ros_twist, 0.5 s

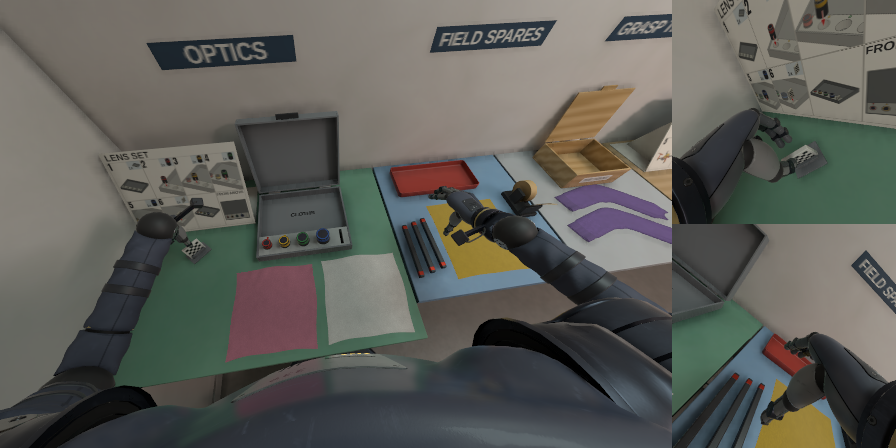R 458 -379 963, 34 3 -94, 93 10 34, 96, tips 15 -12 123, 21 106 124, 4 106 125, -13 107 122, -28 104 102. L 532 408 885, 0 0 -100, -70 -71 0, 24, tips 15 -27 125, 24 -66 126, 7 -65 126, -10 -40 66, -21 -39 60. Base. Head -9 57. Camera 119 -11 1508, 54 -9 -84, -16 -99 0

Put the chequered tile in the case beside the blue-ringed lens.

right_twist: {linear: {x: 0.000, y: 0.000, z: 0.000}, angular: {x: 0.00, y: 0.00, z: 0.00}}
right_gripper: {position: 0.096}
right_thumb: {thumb_x: 0.000, thumb_y: 0.000, thumb_z: 0.000}
right_index: {index_x: 0.000, index_y: 0.000, index_z: 0.000}
right_middle: {middle_x: 0.000, middle_y: 0.000, middle_z: 0.000}
right_ring: {ring_x: 0.000, ring_y: 0.000, ring_z: 0.000}
right_little: {little_x: 0.000, little_y: 0.000, little_z: 0.000}
left_twist: {linear: {x: 0.002, y: 0.002, z: -0.050}, angular: {x: 0.00, y: 0.00, z: 0.00}}
left_gripper: {position: 0.011}
left_thumb: {thumb_x: 0.000, thumb_y: -0.013, thumb_z: -0.004}
left_index: {index_x: -0.001, index_y: 0.010, index_z: -0.004}
left_middle: {middle_x: -0.001, middle_y: 0.008, middle_z: -0.003}
left_ring: {ring_x: 0.000, ring_y: -0.001, ring_z: -0.002}
left_little: {little_x: 0.000, little_y: 0.000, little_z: 0.000}
cmd_vel: {linear: {x: 0.000, y: 0.000}, angular: {z: 0.000}}
head: {pan: 0.00, tilt: 0.00}
